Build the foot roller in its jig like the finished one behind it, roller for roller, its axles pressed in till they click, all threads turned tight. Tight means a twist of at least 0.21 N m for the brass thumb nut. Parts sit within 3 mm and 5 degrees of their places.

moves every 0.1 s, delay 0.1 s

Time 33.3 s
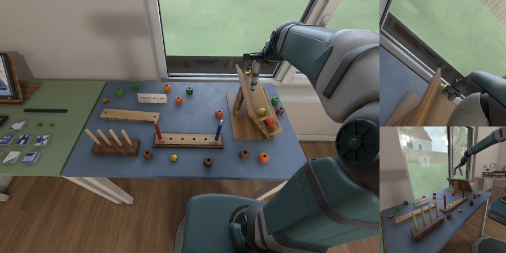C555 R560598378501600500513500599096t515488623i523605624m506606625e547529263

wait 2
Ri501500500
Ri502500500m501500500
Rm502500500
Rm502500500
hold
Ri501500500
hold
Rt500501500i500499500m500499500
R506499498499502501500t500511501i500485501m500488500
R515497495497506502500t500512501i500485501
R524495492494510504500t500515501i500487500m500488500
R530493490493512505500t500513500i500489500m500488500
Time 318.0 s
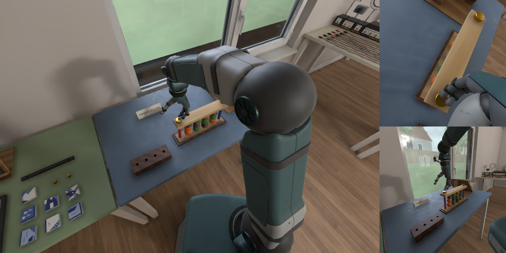C555 R478632358444580478574560530074t515503625i524594625m507591625e527538286

R506500493500443500500
R508500493500443500500
R510501495500443500500
R510500498500443500500
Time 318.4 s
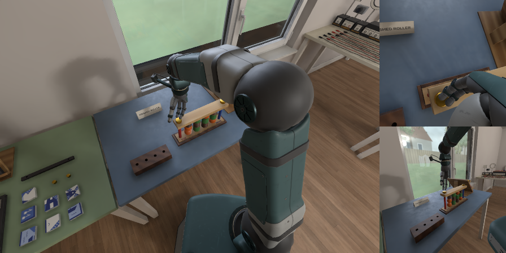C555 R483632354479580444528560575073t515503625i524591625m507591625e527538288

R510500500500442500500
R510500502500441500500
R510501504500441500500
R509500506500441500500
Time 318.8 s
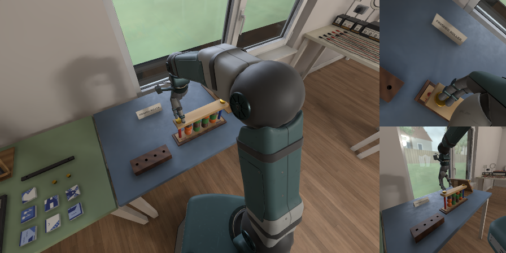C555 R489632354528580447462560570073t515503625i524591625m507591625e526539290

R507500508500441500500
R505500509500440500500
R503501510500440500500
R501501510500440500500
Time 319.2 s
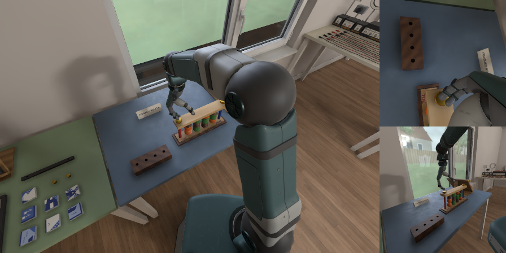C555 R493632359557580481424560526073t515503625i524591625m507591625e525541292

R499501510500440500500
R497501510500440500500
R495502509500440500500
R493502507500440500500
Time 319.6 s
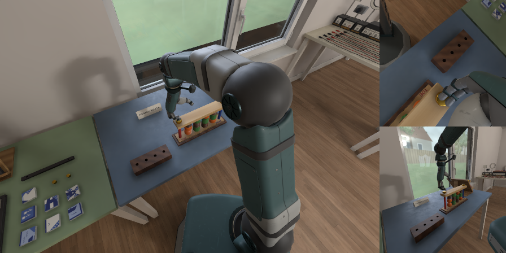C555 R492632366547580537437560451073t515503625i524591625m507591625e524541291

R491502505500440500500
R490501503500440500500
R490502501500441500500
R490502500500445500500
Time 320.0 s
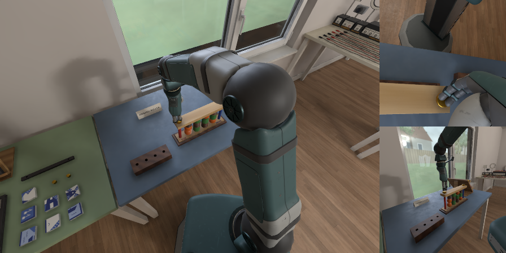C555 R486633368502580560497560420073t515503625i524591625m507591625e524540290

R493501499500465500500
R498500500500487500500
R500500500
R500500500500500500500
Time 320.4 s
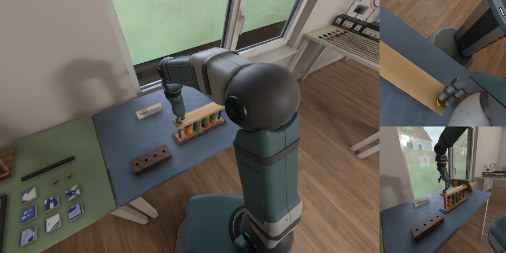C555 R483633368477580556530560426073t515503625i524591625m507591625e524539289

R500501500500502500500
R502507502500512500500
R504514503500524500500
R507513503500539500500
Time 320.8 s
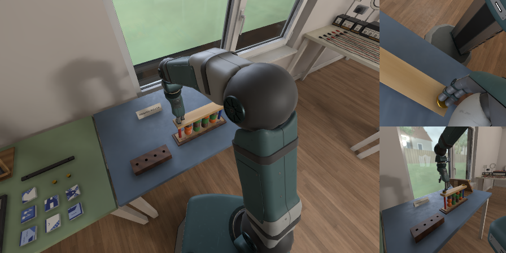C555 R483635369484580558521560423070t515503625i524588625m507590625e524540290

R510511503500551500500m500502501
R511510502501557500500i501508501m500505502
R512510500501558500500i501509500
R512510498501559500500i501510500m500506502
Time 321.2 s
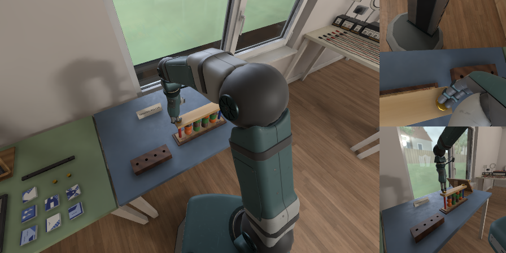C555 R488635368521580556473560425067t515503625i523584625m506587624e523541292

R510511497501559501500i502511500
R509511495501559501500i502511500m500506502
R508511493501559500500i501512499m499506502
R506512492500559500500i501513499
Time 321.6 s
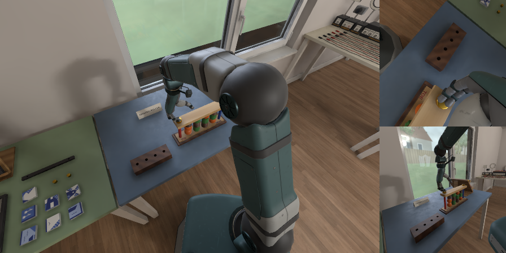C555 R492635363558580517423560479069t515503625i524586626m507589625e523542293

R504512491499559500500
R502512491499559500500i501514498
R500512492498559500500i501515498
R498512492498559500500i501516498m498506502
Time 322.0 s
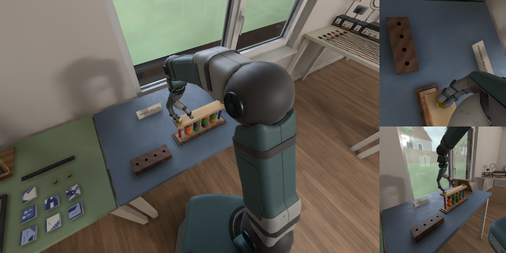C555 R491635357550581469432558545069t515503625i524586626m507589625e524541293

R496511493497558500500i501517497m497507501
R494511495496558499500i500518497
R493511496496558499500i500518497m497508501
R492511498497557499500i500519497
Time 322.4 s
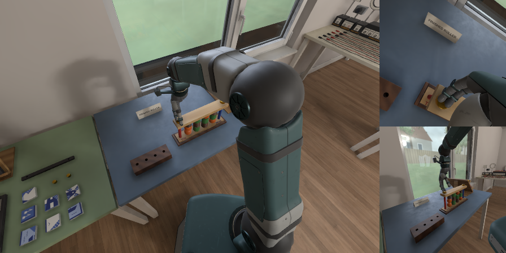C555 R486635354509582443486558580069t515503625i524586625m507588625e526540291

R492511500497557499500i501520497m498509501
R492511502496556499500i501520497m498510501
R493511504496556499500i502521497
R494511505496556499500i502521496m499511501
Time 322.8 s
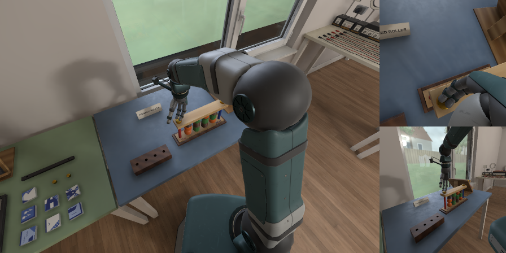C555 R480635356463581453546559566069t515503625i523587625m506588625e527538289

R494511506497556499500i502522496
R496512508497556499500i502522496m499511501
R498512509498556499500i503522496
R500512509498556500500i503522496m500511501
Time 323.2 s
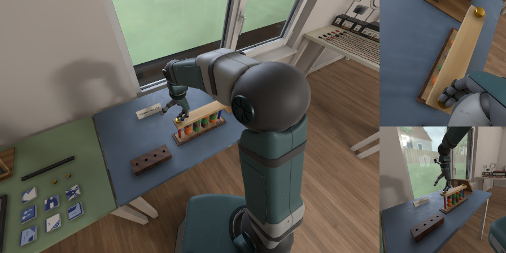C555 R478635361440580493579560511070t515503625i523588625m506589625e526538288

R501512509499556500500i503523496
R503513509499557500500
R505512508499553500500i503523495
R504507505500534500500
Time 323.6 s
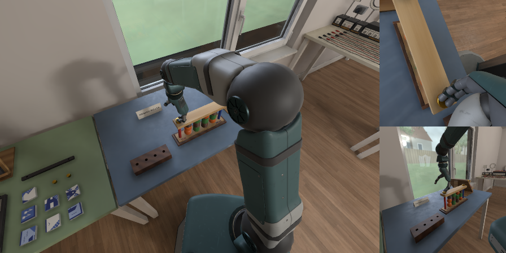C555 R479635367453580537563560450072t515503625i523589626m506591626e524539289

R502501500500509500500m500509500
R499496496500479500500i503521495
R496494493501456501500m500505500
R496497492501445501500i503510497m500497500
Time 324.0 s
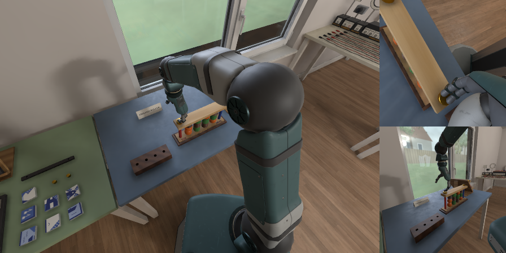C555 R480633366453581536564559451084t515503625i525605623m506599626e525539288

R497499490501443501500i500491503m500492500
R499499489500443500500i498482504m500492499
R501500490500443500500i497482504
R504500491500443500500
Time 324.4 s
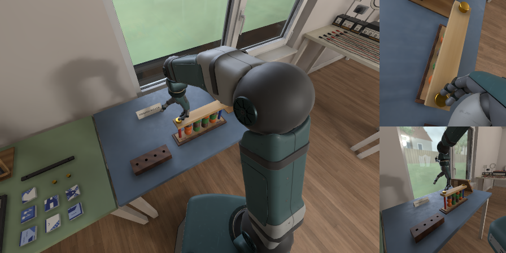C555 R478632360441580489579560514076t515503625i525597625m506592625e527538286

R505501491500443500500
R507500492500444500500
R508500494500443500500
R509500496500442500500
